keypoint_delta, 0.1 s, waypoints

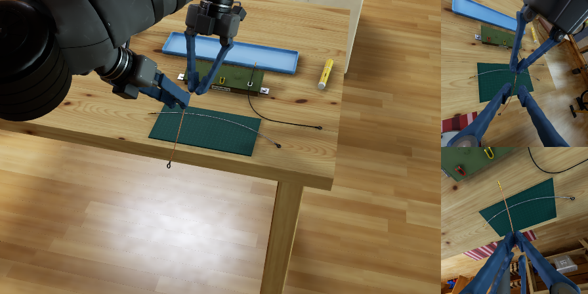R -9 685 1002, -17 93 -33, 89 0 -46, 0. L -49 675 944, 61 69 40, 77 -38 -51, 16. Camera 1582, 4 64 77, 100 -5 0

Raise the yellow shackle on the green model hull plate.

L508503510
